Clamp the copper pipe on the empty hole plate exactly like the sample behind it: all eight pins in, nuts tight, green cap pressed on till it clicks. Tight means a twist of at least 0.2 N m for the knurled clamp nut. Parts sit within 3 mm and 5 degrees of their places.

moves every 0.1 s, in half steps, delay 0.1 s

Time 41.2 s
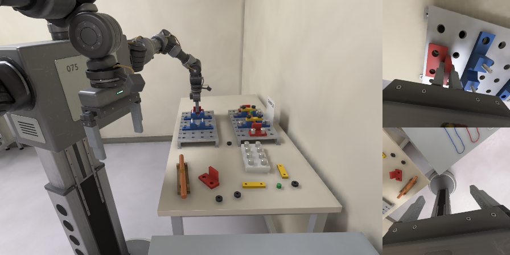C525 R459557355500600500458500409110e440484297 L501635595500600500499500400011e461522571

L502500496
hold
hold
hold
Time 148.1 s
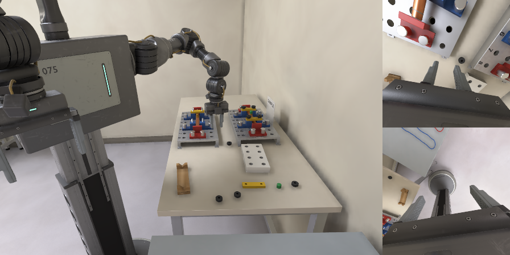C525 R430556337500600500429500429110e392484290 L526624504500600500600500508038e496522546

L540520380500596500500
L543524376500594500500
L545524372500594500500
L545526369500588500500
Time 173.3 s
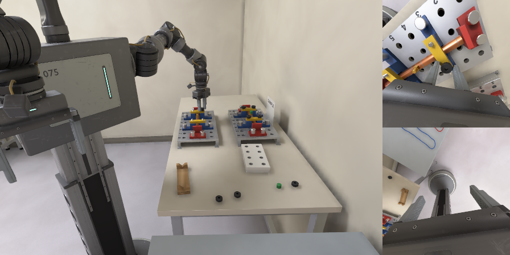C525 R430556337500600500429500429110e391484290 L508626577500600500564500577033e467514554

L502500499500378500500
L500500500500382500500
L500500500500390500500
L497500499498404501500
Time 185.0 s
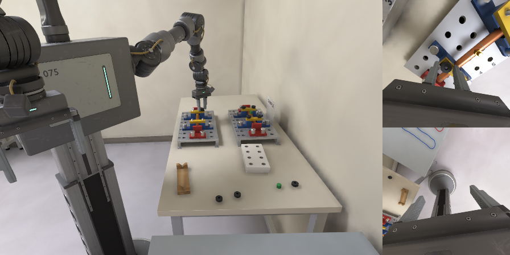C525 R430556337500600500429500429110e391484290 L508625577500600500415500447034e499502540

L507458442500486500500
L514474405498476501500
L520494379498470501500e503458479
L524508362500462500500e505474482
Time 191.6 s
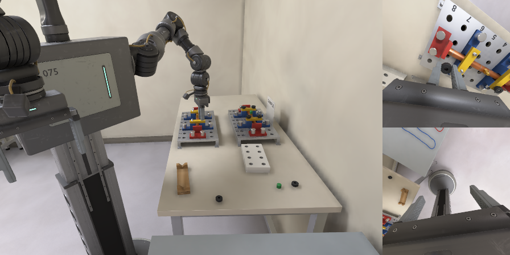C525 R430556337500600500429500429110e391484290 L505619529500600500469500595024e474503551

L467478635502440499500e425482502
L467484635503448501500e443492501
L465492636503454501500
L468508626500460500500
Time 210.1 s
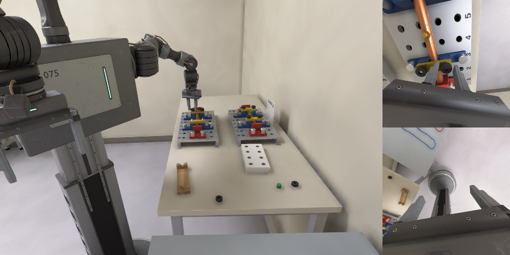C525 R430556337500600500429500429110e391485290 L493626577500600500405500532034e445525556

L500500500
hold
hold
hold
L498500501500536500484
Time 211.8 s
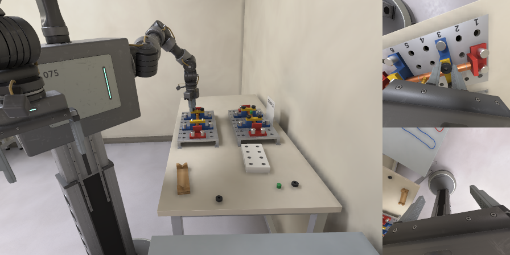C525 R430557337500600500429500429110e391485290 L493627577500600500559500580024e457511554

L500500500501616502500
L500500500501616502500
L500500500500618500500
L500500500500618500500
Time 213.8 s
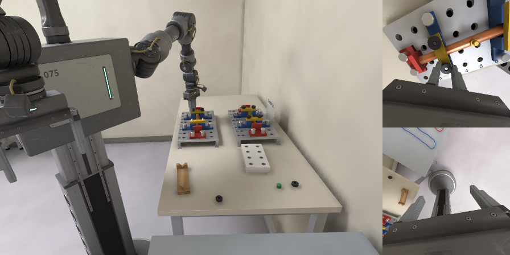C525 R430556337500600500429500429110e391485290 L494627577500600500437500423025e490501545

hold
L500500500
hold
hold
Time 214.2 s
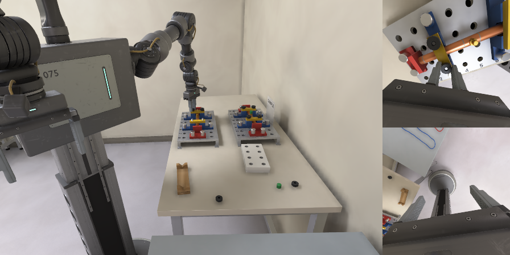C525 R430556337500600500429500429110e391485290 L493627577500600500440500420025e490501545

L500500500500516500500
L500498500500534500500
L500498500500544500500
L500498500500542500500e508502497
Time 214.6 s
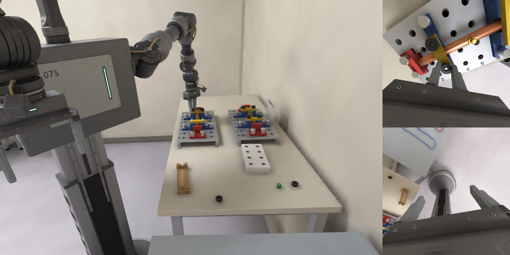C525 R430557337500600500429500429110e391485290 L493627577500600500432500426025e491501544

L500498500500528500504
hold
hold
hold
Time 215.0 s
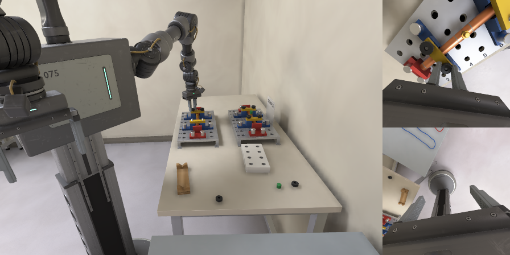C525 R430557337500600500429500429110e391485290 L493627577500600500419500441024e492502544

hold
hold
L500498500500516500500
L500498500500530500500e500498500
L500498500500526500500
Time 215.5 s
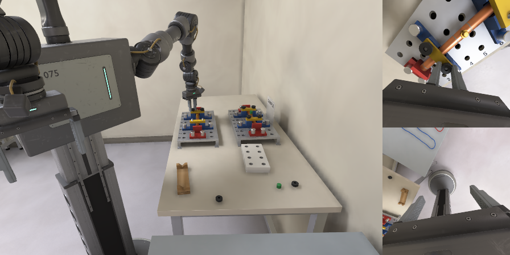C525 R430556337500600500429500429110e391485290 L493627577500600500415500447024e492502544

hold
hold
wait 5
L500498500500502500515
L500498500500500500509
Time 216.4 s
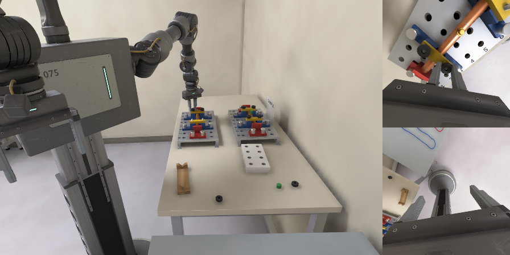C525 R430556337500600500429500429110e391485290 L493627577500600500412500453024e492502544

hold
hold
L499500498500502500500
hold
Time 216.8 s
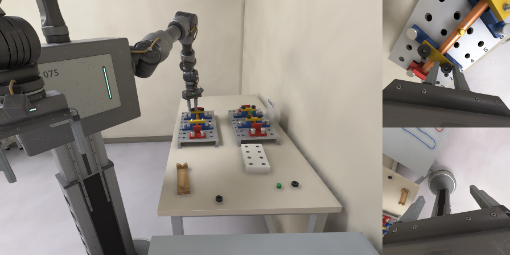C525 R430556337500600500429500429110e391485290 L494626577500600500412500453033e492502544

hold
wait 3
L500498500500500500484
hold
hold
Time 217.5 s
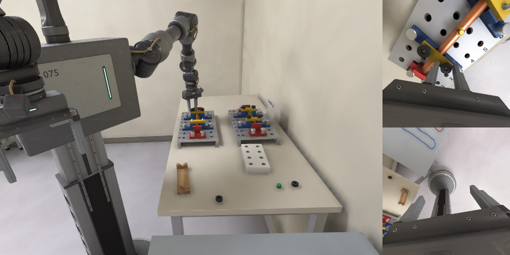C525 R430557337500600500429500429110e391485290 L493626577500600500411500454031e492502544

L500500500
L500500500500504500500
L500500500500512500500
L500500500500520500504
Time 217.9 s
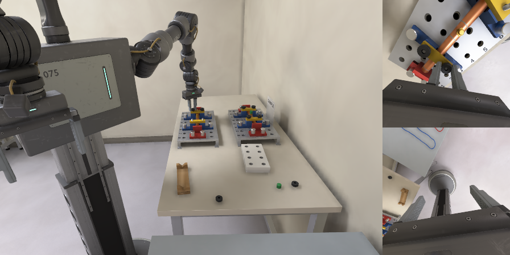C525 R430557337500600500429500429110e391485290 L493626577500600500411500454024e492502544

L500500500500496500500
hold
L500500500500492500500
hold
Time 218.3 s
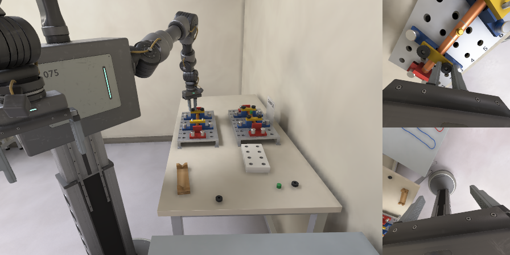C525 R430557337500600500429500429110e391485290 L493626577500600500410500455025e492502544

hold
L500500500500500500514
L500500500500500500510
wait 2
L500496500
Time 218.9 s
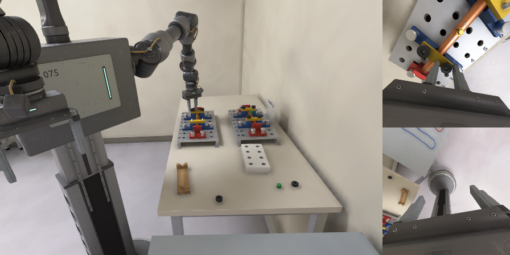C525 R430557337500600500429500429110e391485290 L494626577500600500411500455034e492502544

L500480500
L501464494500498500506
L508452476500492500500
L517452450500486500500
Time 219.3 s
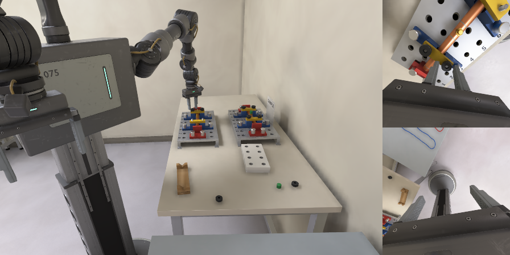C525 R430556337500600500429500429110e391485290 L494623577500600500411500455034e492498543

L529466416500478500500
L537484389500470500500
L542500374500464500500e515470476
L542508371500460500500
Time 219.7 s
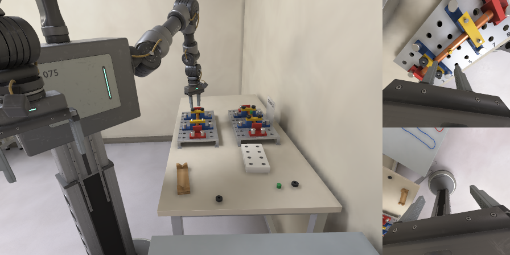C525 R430557337500600500429500429110e391485290 L499616561500600500419500442040e495487536

L540514368497456499500
L534518367498450501500
L532520366500444500500
L530524365500438500500
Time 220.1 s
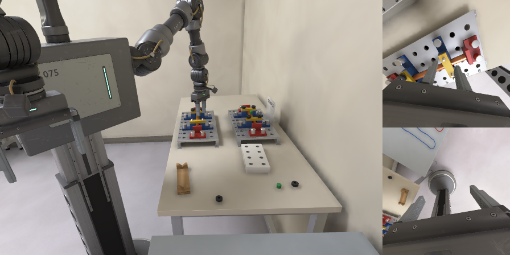C525 R430556337500600500429500429110e391484290 L506618539500600500437500423040e499486533

L530524368500432500500
L527526367500428500500
L523526365500424500500
L520528364500422500500
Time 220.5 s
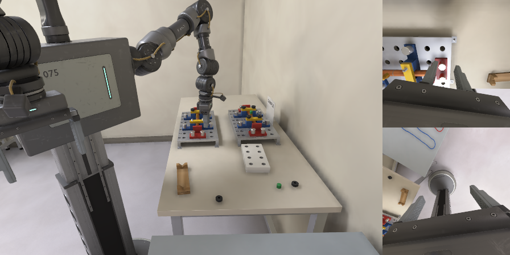C525 R430557337500600500429500429110e391484290 L513623508500600500482500402040e509494530

L519528365500422500500
L516530365500422500500
L514530366500426500500
L512528372502432499500
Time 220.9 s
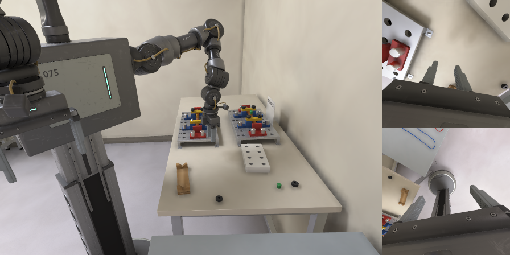C525 R430557337500600500429500429110e391484290 L516629480499600500536500407040e522518527

L509522394502444499500
L506518412502458499500e534612425
L502516424502466499500e542554422
L501518415502466499500e552528405
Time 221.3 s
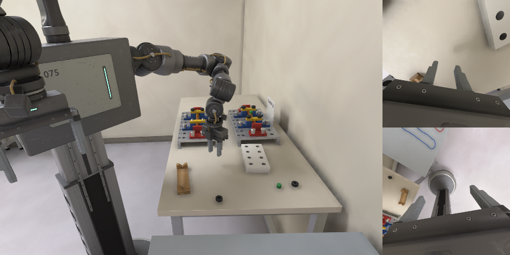C525 R430556337500600500429500429110e391485290 L518633460500600500568500426040e529551515

L501522401500462500500e552522386
L502524386500460500500e548522370
L498526374500460500500e543516351
L496526371500464500500e536504351
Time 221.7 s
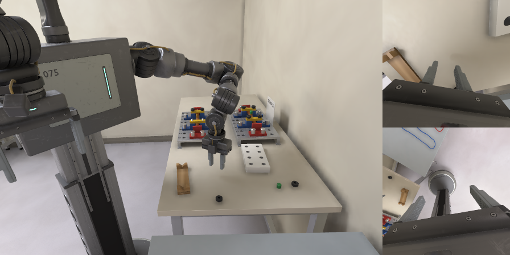C525 R430556337500600500429500429110e391484290 L518638438500600500586500449040e539556492

L493524377500468500500e525494356
L493520392500472500500e516484372
L495514420500480500500e508482404
L496510450500488500500e502486438
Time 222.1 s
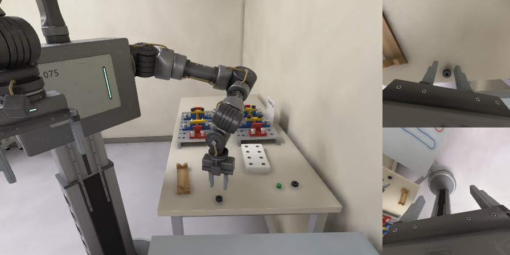C525 R430557337500600500429500429110e391485290 L517643413500600500595500470040e545556463

L497504478e500492471
hold
L500500500
hold
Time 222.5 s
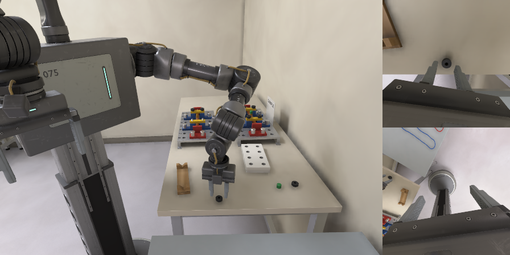C525 R430557337500600500429500429110e391484290 L517644406500600501597500475040e545553454

hold
hold
hold
hold
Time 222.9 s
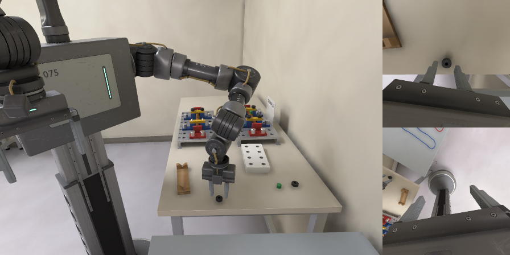C525 R430557337500600500429500429110e391485290 L517645406500600500597500475040e545554455

hold
L501512502
L501522502
L499528503
L499526503499500498500
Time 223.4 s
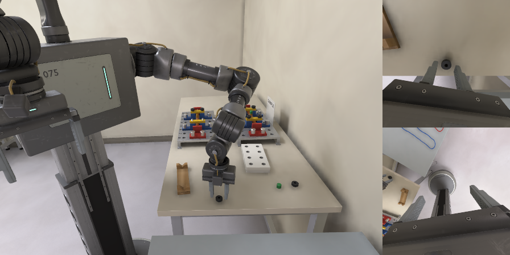C525 R430557337500600500429500429110e391485290 L517647406500600500597500475040e545555455

L501516502
hold
hold
L500500500500500500460
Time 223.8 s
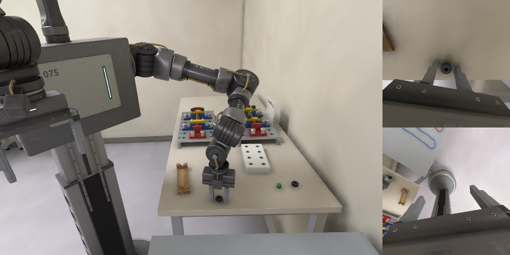C525 R430557337500600500429500429110e391485290 L517650407500600500597500475040e544557455

hold
hold
hold
hold
hold
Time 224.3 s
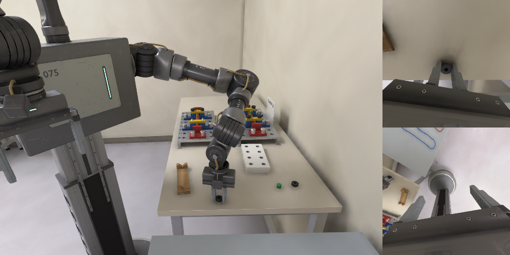C525 R430557337500600500429500429110e391485290 L517650407500600500597500475024e544557455

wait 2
L499490517500494500500
L502480539500488500500
L504470574500478500500
L505466602500468500500
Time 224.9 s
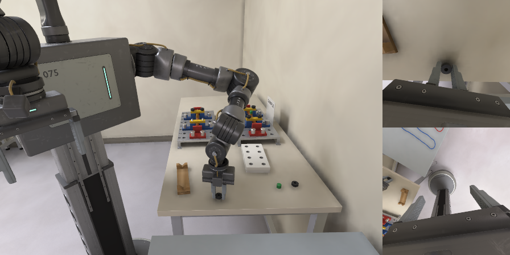C525 R430557337500600500429500429110e391485290 L517648410500600500598500479024e545556459

L503464625500458500500
L503464635501448502500
L501464639501438502500
L498464638500430500500
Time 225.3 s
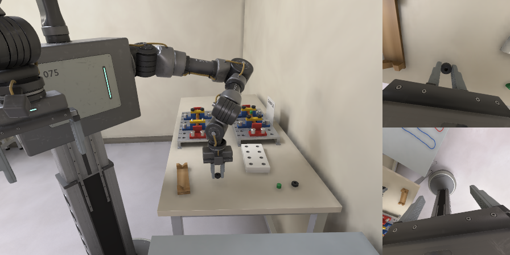C525 R430557337500600500429500429110e391485290 L518641434500600500600500508024e544550484

L496466639500420500500
L493468639500414500500
L492468640500408500500
L489466639500404500500
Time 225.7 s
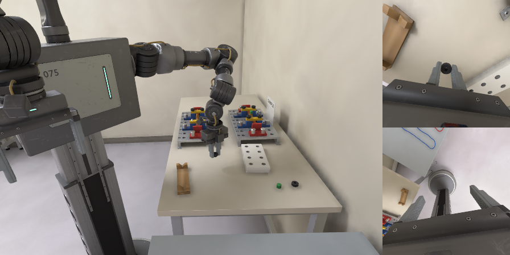C525 R430557337500600500429500429110e391485290 L518634462500600500581500558024e532538515

L488466638500406500500e376422618
L486468639500410500500e363426605
L483470638498416501500e359434584
L481472637500424500500e363438564
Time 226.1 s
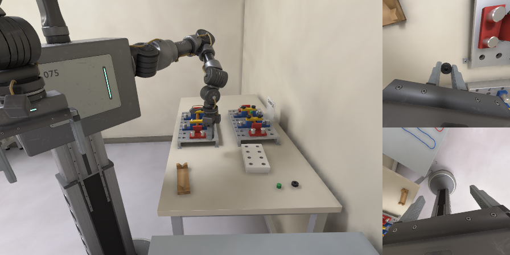C525 R430557337500600500429500429110e391485290 L516628491500600500527500596024e507522540

L478472641500432500500e364444549
L477474635500442500500e379452535
L476482631500452500500e399464521
L477488618502462499500e420478512
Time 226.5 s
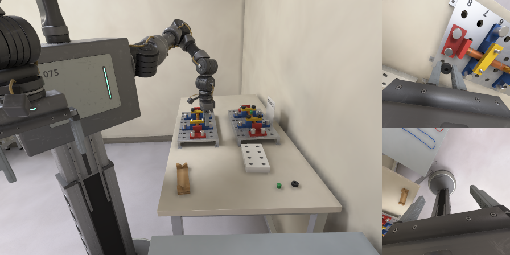C525 R430556337500600500429500429110e391484290 L511622519500600500478500598024e479510551

L481500591502472499500e445492508
L486510559500482500500e472504504
L494510528e489506502
Le496504501
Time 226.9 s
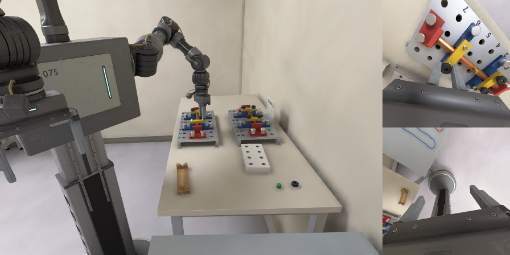C525 R430557337500600500429500429110e391484290 L508622538500600500458500591024e467508553

hold
hold
L500498500
L500502500
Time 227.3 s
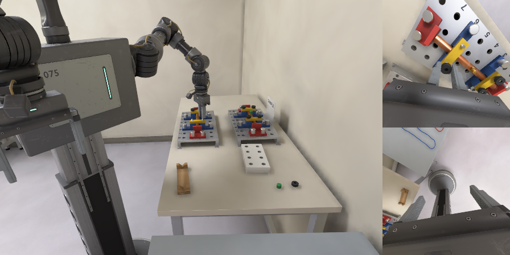C525 R430557337500600500429500429110e391485290 L507622539500600500457500590024e466508553

L500508500
L500512500
L500512500
L500510500
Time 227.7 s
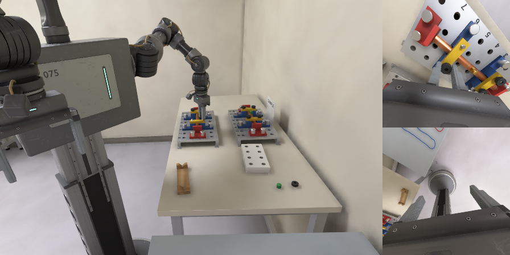C525 R430556337500600500429500429110e391485290 L507624540500600500457500590024e467509553

L500512500
L500510500
hold
L500500500
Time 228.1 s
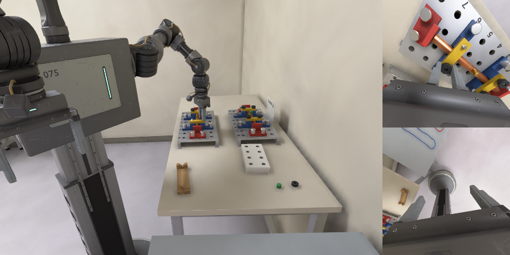C525 R430557337500600500429500429110e391485290 L507626540500600500457500590024e468511553

hold
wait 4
L499500498500538500500
L499500498500578500500
L499500498500608500500
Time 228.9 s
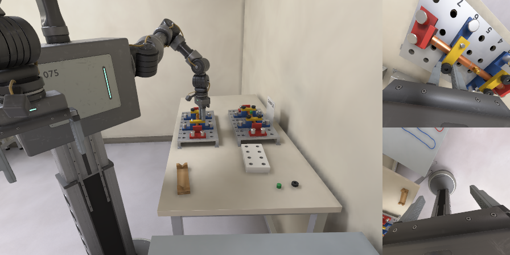C525 R430556337500600500429500429110e391485290 L507626540500600500473500596024e468510553

L499500498500620500500e517486493
L499500498500624500500
L499500498500626500500
L499500498500626500500e519488492
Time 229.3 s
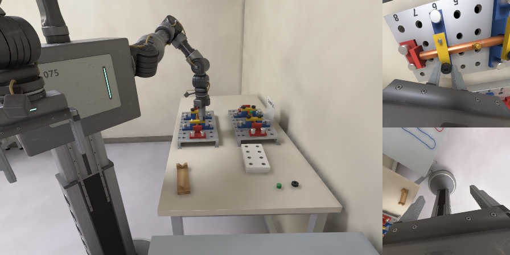C525 R430556337500600500429500429110e391485290 L507626540500600500554500584024e471507552

L499500498500628500500
L499500498500628500500
L499500498500626500500e521488491
L499500498500626500500
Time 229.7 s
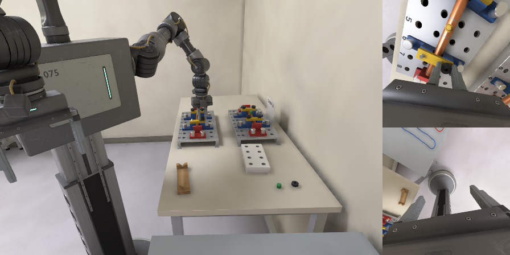C525 R430556337500600500429500429110e391485290 L508626540500600500599500510024e476503550

L499500498500626500500
L499500498500628500500e518488491
L499500498500628500500
L499500498500626500500
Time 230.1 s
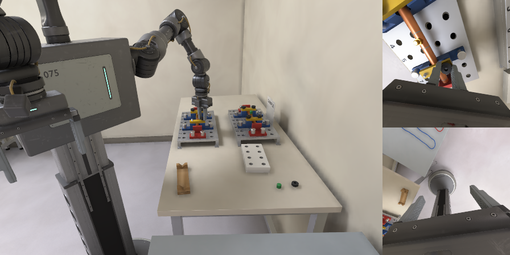C525 R430557337500600500429500429110e391485290 L508626540500600500570500429024e480501548

L497500499500626500500e522492490
L497500499500628500500
L497500499500626500500
L497500499500626500500e519494490
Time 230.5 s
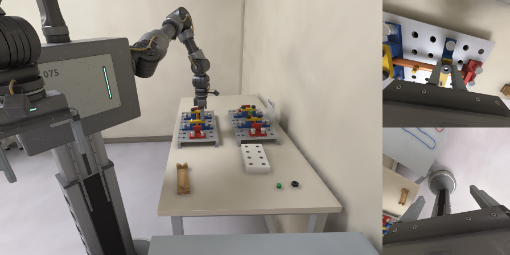C525 R430556337500600500429500429110e391484290 L508626540500600500489500401024e484498546

L497500499500628500500
L497500499500628500500e519496490
L497500499501624502500
L497500499501610502500e516496492
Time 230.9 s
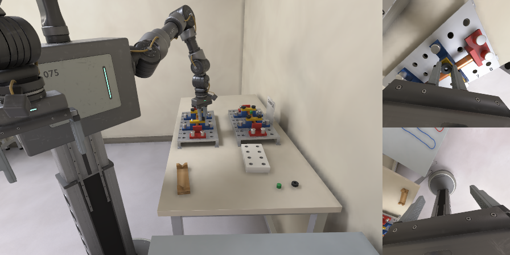C525 R430557337500600500429500429110e391485290 L508626540500600500422500438024e488497544

L497500499500584500515
L498500501500520500510
L498500501500458500500
L500500500500410500500
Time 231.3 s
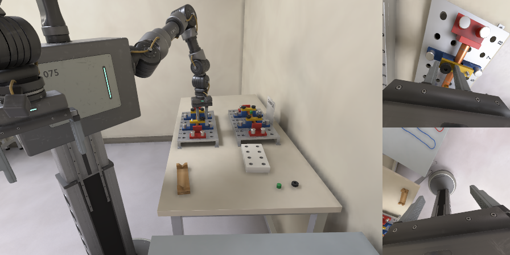C525 R430557337500600500429500429110e391485290 L507626540500600500401500483034e490496543

L500500500500386500500e481508510
L500500500500380500500
L500498500500376500500
L500498500500378500500e479508512
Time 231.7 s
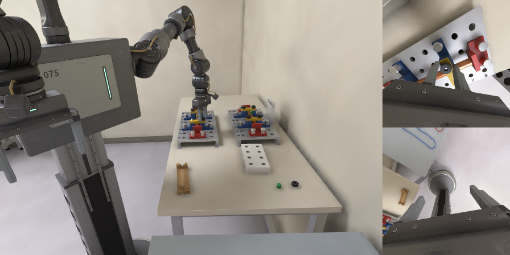C525 R430557337500600500429500429110e391485290 L507626540500600500442500418034e487497544

L500500500500376500500
L500500500500378500500
L498500501500378500500e482514509
L500500500500378500500
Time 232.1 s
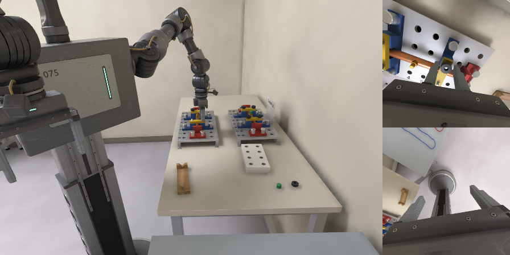C525 R430556337500600500429500429110e391485290 L507626540500600500525500403034e483499546

L500500500500378500500e481516510
L500500500500378500500
L500500500500378500500
L500498500500378500500e479514509
